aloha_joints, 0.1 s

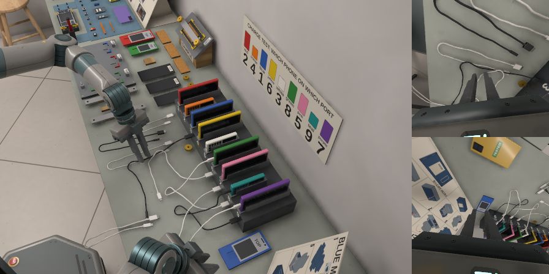R joints 97 81 -99 117 -102 58 -155, 593 -451 210, 51 14 -85, -26 96 0, 25. L joints 66 35 -81 111 -114 75 -167, 567 70 41, 14 -27 -95, 89 46 0, 21. Torso joints 741. Base. Camera 435 -801 1122, 26 60 -75, 92 -40 0
[1.145, 0.607, -1.416, 1.944, -1.995, 1.305, -2.922, 0.17, 1.700, 1.421, -1.728, 2.050, -1.788, 1.016, -2.713, 0.19, 0.741, 0.000, 0.000, 0.000]

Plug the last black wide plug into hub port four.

[1.195, 0.498, -1.408, 1.868, -1.967, 1.356, -2.881, 0.17, 1.700, 1.421, -1.728, 2.049, -1.788, 1.015, -2.714, 0.19, 0.741, 0.000, 0.000, 0.000]
